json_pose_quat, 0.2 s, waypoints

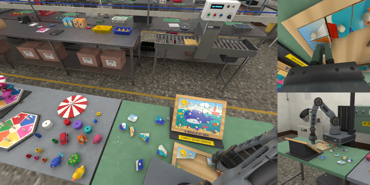R 301 -152 32, 0 0 -100, -99 12 0, 11. Base. Camera 13 197 776, 63 26 -74, 38 -92 0
{"arm": {"position": [0.301, -0.152, 0.032], "rotation": [0.001, -0.662, 0.750, 0.002], "gripper": 0.011}, "base": [0.000, 0.000, 0.000]}

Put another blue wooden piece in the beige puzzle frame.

{"arm": {"position": [0.302, -0.153, 0.031], "rotation": [0.001, -0.662, 0.750, 0.001], "gripper": 0.022}}
